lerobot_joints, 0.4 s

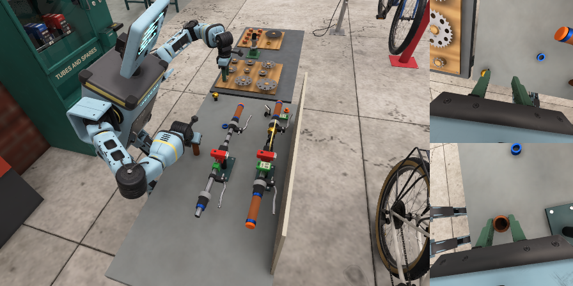R joints 113 42 -95 127 -96 56 -5, 384 -41 88, 0 51 -86, 100 0 0, 32. L joints 153 71 -111 114 -75 96 42, 430 378 221, 0 -1 -100, 1 -100 1, 46. Torso joints 390. Base. Camera 801 -831 987, -25 65 -72, 95 30 -6
{"right_j1.pos": 112.7, "right_j2.pos": 41.6, "right_j3.pos": -94.5, "right_j4.pos": 127.5, "right_j5.pos": -95.9, "right_j6.pos": 55.5, "right_j7.pos": -4.6, "right_grip.pos": 29, "left_j1.pos": 152.9, "left_j2.pos": 71.5, "left_j3.pos": -111.3, "left_j4.pos": 114.1, "left_j5.pos": -75.4, "left_j6.pos": 96.0, "left_j7.pos": 42.1, "left_grip.pos": 42, "t1.pos": 389.7, "forward.pos": 0.0, "left.pos": 0.0, "turn_left.pos": 0.0}

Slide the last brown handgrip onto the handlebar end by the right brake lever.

{"right_j1.pos": 113.1, "right_j2.pos": 41.9, "right_j3.pos": -94.1, "right_j4.pos": 127.7, "right_j5.pos": -95.2, "right_j6.pos": 55.8, "right_j7.pos": -4.8, "right_grip.pos": 0, "left_j1.pos": 152.9, "left_j2.pos": 71.5, "left_j3.pos": -111.3, "left_j4.pos": 114.2, "left_j5.pos": -75.4, "left_j6.pos": 96.0, "left_j7.pos": 42.1, "left_grip.pos": 42, "t1.pos": 389.7, "forward.pos": 0.0, "left.pos": 0.1, "turn_left.pos": 0.0}
